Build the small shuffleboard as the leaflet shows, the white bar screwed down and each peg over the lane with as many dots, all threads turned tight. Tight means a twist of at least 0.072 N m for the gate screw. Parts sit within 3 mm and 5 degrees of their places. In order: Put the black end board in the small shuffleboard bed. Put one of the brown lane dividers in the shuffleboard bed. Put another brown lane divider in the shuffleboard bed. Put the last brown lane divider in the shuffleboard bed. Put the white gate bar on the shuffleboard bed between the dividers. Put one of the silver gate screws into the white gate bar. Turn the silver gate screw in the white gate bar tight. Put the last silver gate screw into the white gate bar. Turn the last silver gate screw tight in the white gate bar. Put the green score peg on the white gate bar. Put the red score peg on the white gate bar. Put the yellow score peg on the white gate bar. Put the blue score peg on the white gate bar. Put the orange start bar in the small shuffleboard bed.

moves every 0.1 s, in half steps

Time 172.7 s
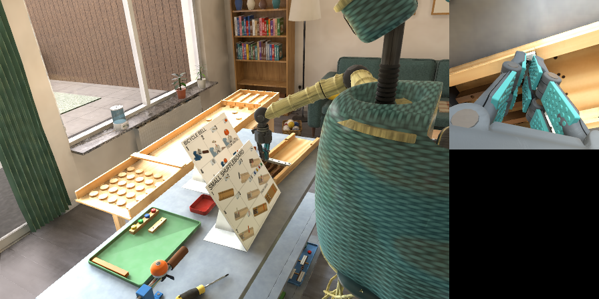C526 R534716660500600499597501525008e636608622

R486498497502598501500
R485498499500600500500
R487498502500600500500
R486498504503600499500
R489498507503600499500
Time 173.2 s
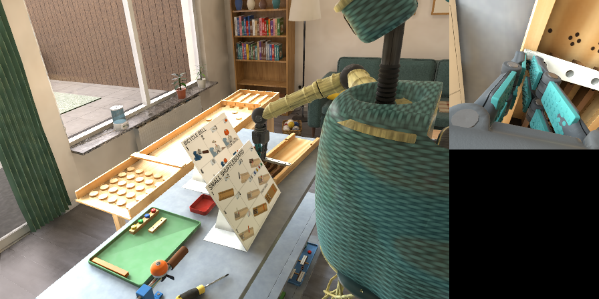C526 R530716661499600500576500435008e633607622

R490498509500600500500e491500501
R492498510500600500500e496506501
R496498511502600501500
R497498509503588499500
R498498506501550498500
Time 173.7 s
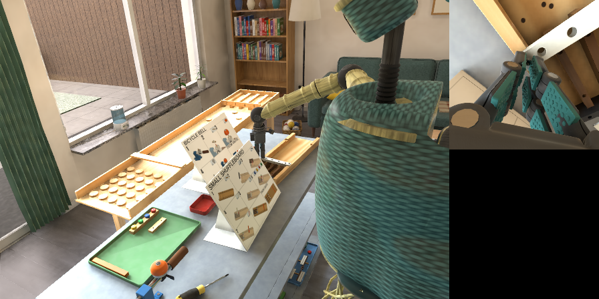C526 R529716664499600500500500400008e631607622

hold
hold
R501498498502498501510
R500498500502500501509
hold
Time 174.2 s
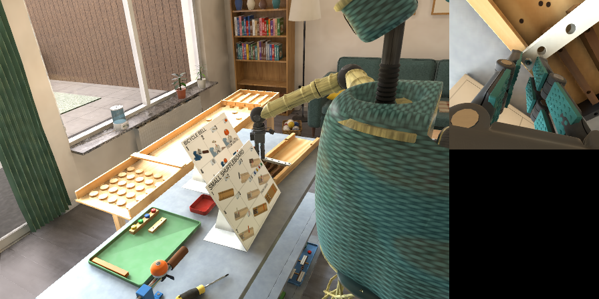C526 R529715664499600501497501400018e630607622

hold
R499500497500498500500
R500498494500468500500
R502496488500428500500
R503496486499406502500
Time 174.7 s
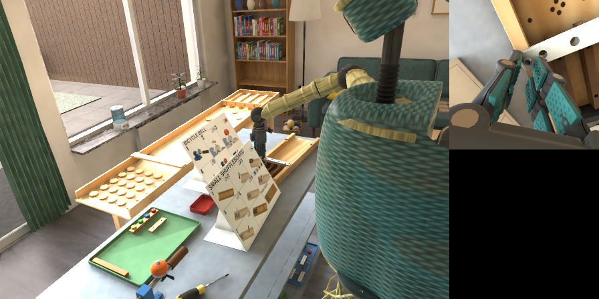C526 R529715662499600501533501405017e631607622

R504498487499400502500
R508500488500400500500
R510500489500398500500e515510499
R510498491500398500500
R512498496498400499500
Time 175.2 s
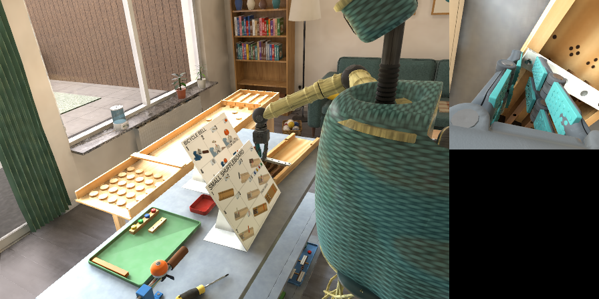C526 R531715660499600500593501464017e634608622

R514498496498400499500
R513500498499402502500
R512498502499404502500
R509498503500404500500
R509498505500404500500
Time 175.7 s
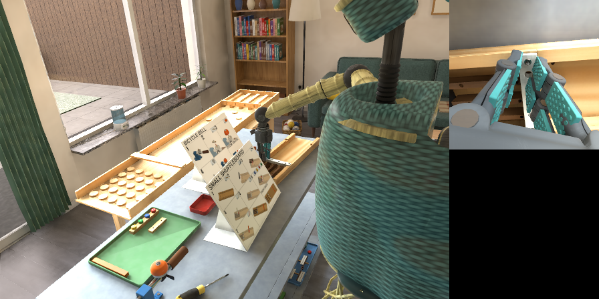C526 R535715661500600499579501561017e637607622

R508500507500404500500e506508500
R506498508499404502500
R505500510499404502500
R503498511500404500500
R501498511500404500500
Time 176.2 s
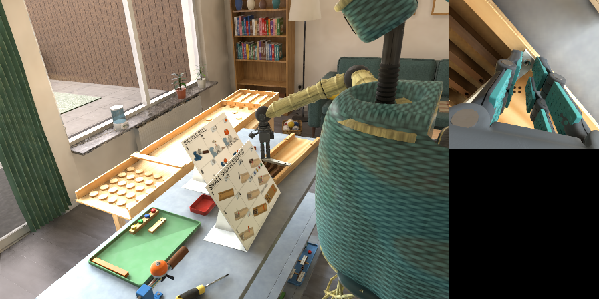C526 R536715663501600499508501600017e637608621

R499498510500402500500
R496500511500402500500
R492500510500402500500e493506502
R491500508500400500500e493508502
R489498507500398500500
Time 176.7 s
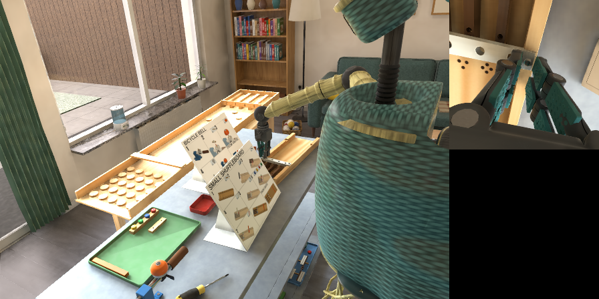C526 R535716667501600500418501557017e635609622

R488498504500398500500
R487498502500400500500
R487498500499400502500
R488498498499400502500
R487500496500400500500
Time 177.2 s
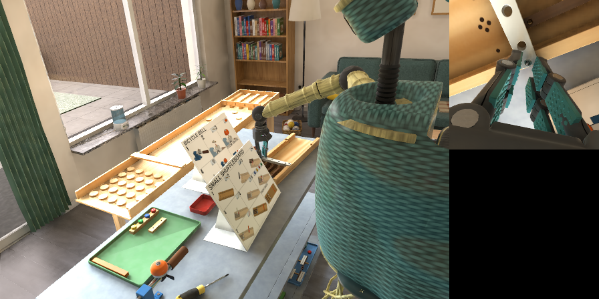C526 R532715667500600501403500475017e632609622

R487500494500400500483e495506503
R492498493500430500500e499506502
Re500502500
R499498497500496500500
hold
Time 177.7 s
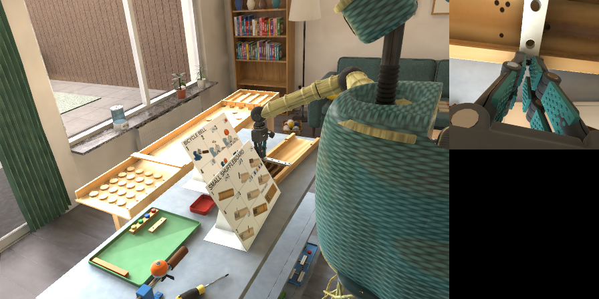C526 R530716667500600501428501431008e631610622

R502498501500530500500
R508498503500572500500
R511498504502594501500
R513498500501600498500
R513498498501600498500e508502501
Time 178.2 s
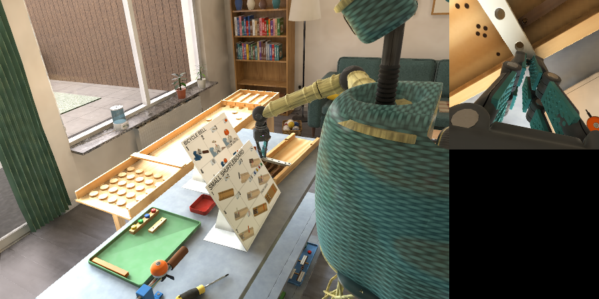C526 R533716668500600501400500498008e633609622

R512498496501600498500e511502497
R513498494501600498500e511502499
R511498491501600498500
R510498489501600498500
R506498487500600500500
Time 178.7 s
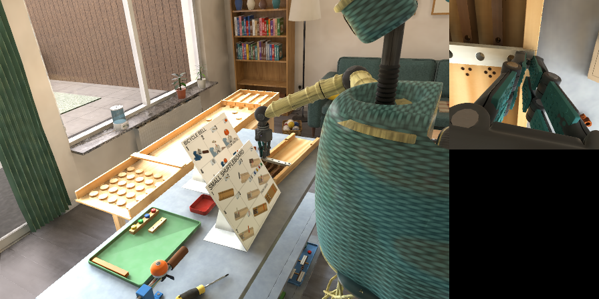C526 R536716666501600501433500574008e636609622

R504498487498600499500
R503498486498598499500
R499498485500598500500
R497498484500598500500e506504500
R494498485498596499500
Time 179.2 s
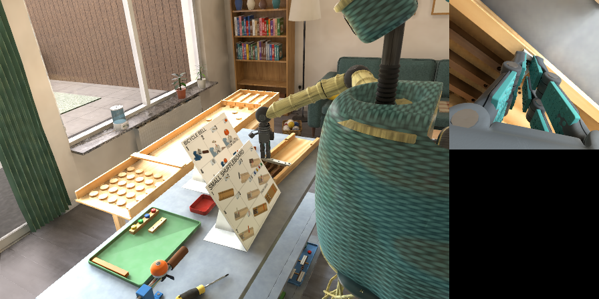C526 R537716663501600500521500598008e638608621

R494498487498596499500
R491498489498598499500
R489498488500602500500
R488498492500598500500
R487498494500596500500e493504502
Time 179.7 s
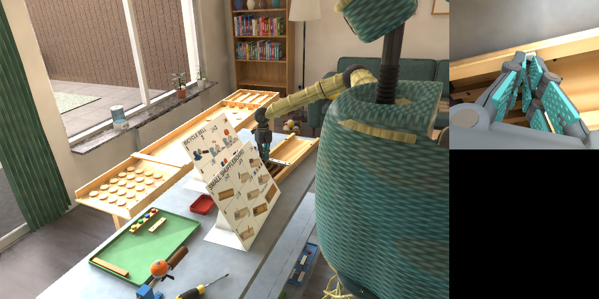C526 R534716660500600499591500541008e636607622

R487498496500598500500e496504501
R485498499502600501500e491500501
R487498502502600501500e491496501
R486498504502600501500e491498501
R487498506500600500500e491502501
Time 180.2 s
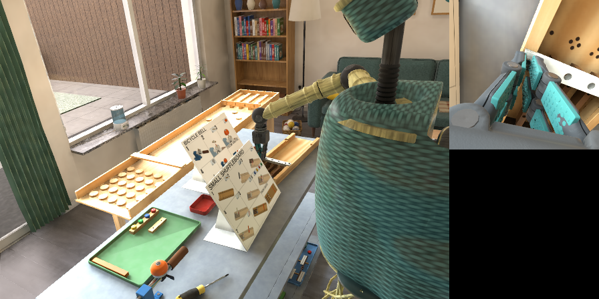C526 R530716661499600499581500442008e633607622

R491498508500600500500e491502501
R492498510502600501500
R494498511503600499500
R496498511501598498500
R497498508501566498500
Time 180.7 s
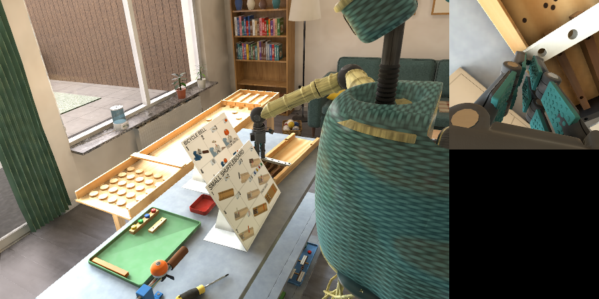C526 R529716664499600500503500400008e630607622

R499498502502526501500
hold
hold
R500498500500498500510
R500498500500500500509
hold
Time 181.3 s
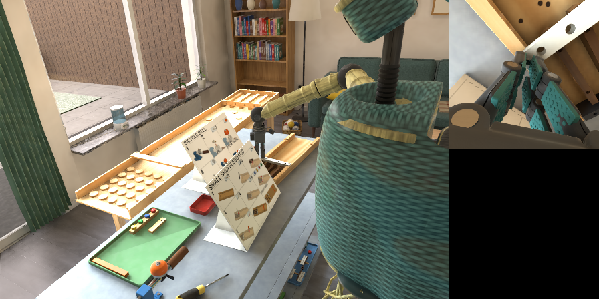C526 R529716664499600500497500400008e630607622

hold
hold
hold
R499498496500496500500
R501498492500464500500
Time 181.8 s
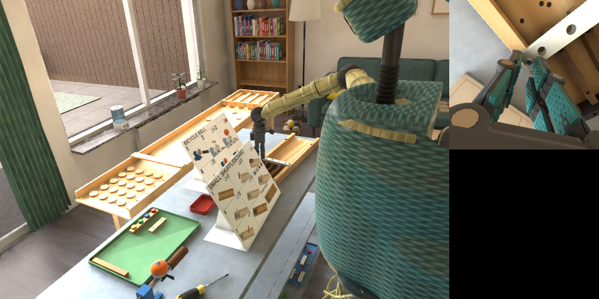C526 R529715664499600500502500400017e630607622

R502498488500424500500
R503498486500404500500
R504498487500400500500e511508499
R506498487500400500500
R510500489499400502500
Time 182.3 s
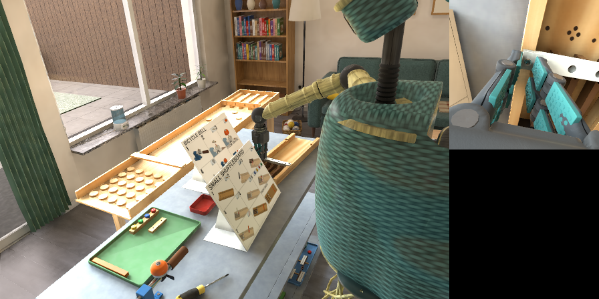C526 R530715661499600500574501433017e633607622

R511498493499400502500
R512498496500400500500
R511498497500400500500
R513500498500400500500
R513500500500400500500e511510499
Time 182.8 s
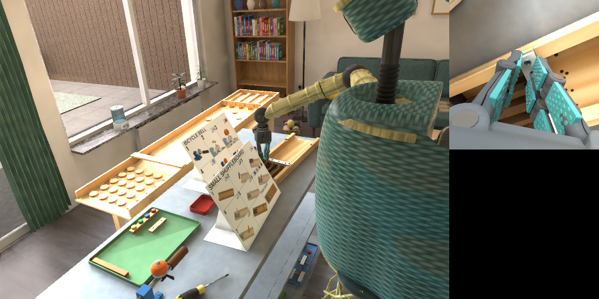C526 R534715660500600499595501531017e636607622

R511498504500400500500
R510498508497402501500
R508500507497404501500
R506500508500406500500
R505500510500404500500
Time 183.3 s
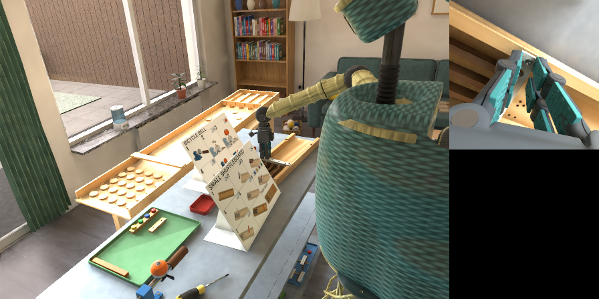C526 R536715662501600499532501595017e637608621

R503500511500402500500
R500500513500404500500
R496500511500402500500e495508503
R492500510499400502500
R493500508500400500500
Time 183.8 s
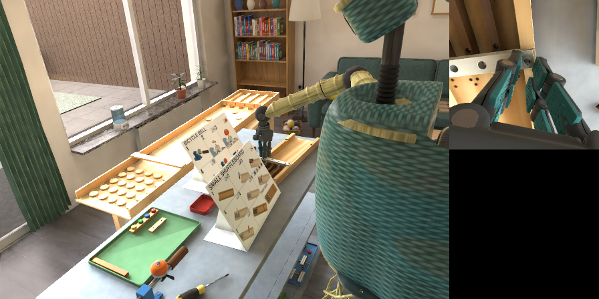C526 R536715666501600500450501587017e636609622

R489500507500400500500
R487500506500398500500
R488500504500398500500
R489500503500400500500
R487500500499400502500e495506503
